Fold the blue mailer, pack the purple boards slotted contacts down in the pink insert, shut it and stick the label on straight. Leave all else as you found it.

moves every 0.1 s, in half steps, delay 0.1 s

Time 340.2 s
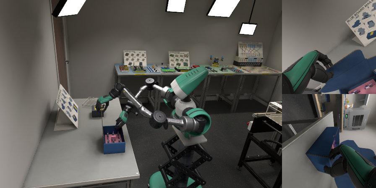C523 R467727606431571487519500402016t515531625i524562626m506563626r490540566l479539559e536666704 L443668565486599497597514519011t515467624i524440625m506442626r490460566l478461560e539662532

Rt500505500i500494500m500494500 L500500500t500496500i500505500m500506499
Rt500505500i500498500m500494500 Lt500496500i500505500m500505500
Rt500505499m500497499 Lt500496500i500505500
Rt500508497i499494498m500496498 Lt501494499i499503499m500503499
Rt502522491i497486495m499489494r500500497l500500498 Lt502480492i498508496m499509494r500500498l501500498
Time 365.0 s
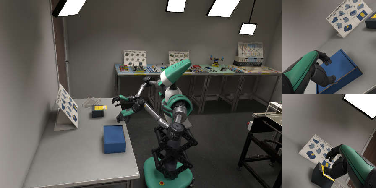C523 R454711680423562482440421486025t515526624i524567626m506567625r490540566l479539559e534682771 L479703592479598497597521510042t515482624i524425625m506425625r490460566l478461560e568681532

B504467492
B502479495
hold
hold
L502500493502500499500
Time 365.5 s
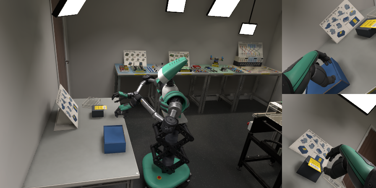C523 R452711698423562483440421487025t515526624i524567626m506567625r490540566l479539559e534682786 L475703609479598497597521508042t515482624i524425625m506425625r490460566l478461560e562681547

hold
hold
hold
hold
hold
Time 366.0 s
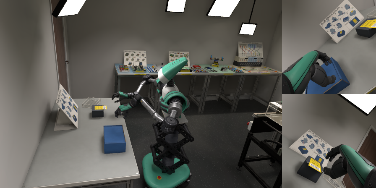C523 R452711697423562483440421487025t515526624i524567626m506567625r490540566l479539559e534682786 L475704609479598498598521508042t515482624i524425625m506425625r490460566l478461560e562681547

R487546489
R473588482
R464592483
R465560486
R480530493
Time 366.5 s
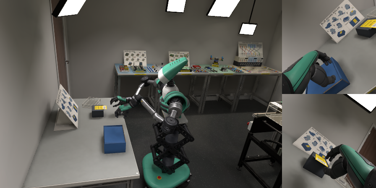C523 R446725694423562483440421487025t515526624i524567626m506567625r490540566l479539559e528689780 L475704608480598498598521508042t515482624i524425625m506425625r490460566l478461560e562681547

hold
hold
hold
hold
hold
hold
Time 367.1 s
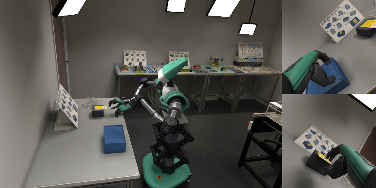C523 R445728693423562483440421487025t515526624i524567626m506567625r490540566l479539559e528690779 L475704608479598498598521508042t515482624i524425625m506425625r490460566l478461560e562681547

R499498502
hold
hold
hold
R484498496t500501500i499498500m500499500
R469498492t501506499i499495499m500497499r500500499l500500499
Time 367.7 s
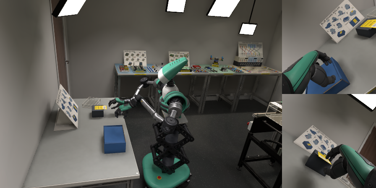C523 R444727694423562483440421487025t515526624i524567626m506567625r490540566l479539559e528690780 L475704608479598498598521508042t515482624i524425625m506425625r490460566l478461560e562681547

R462498489t500501500i500498500m500499500r500500501l500500501
R464498491t500501500i500501500l500500501e478494479
R469498494i500502500r500500501e483494484
R476498496
R487500497
